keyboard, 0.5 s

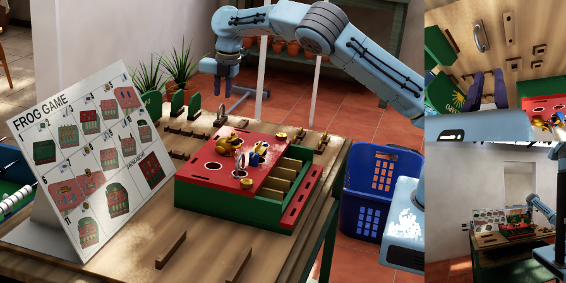R 69 606 1639, 0 100 1, 93 0 -37, 20. Camera 730, 2 42 91, 100 -5 0

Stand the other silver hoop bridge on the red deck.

> a2 f23 w34
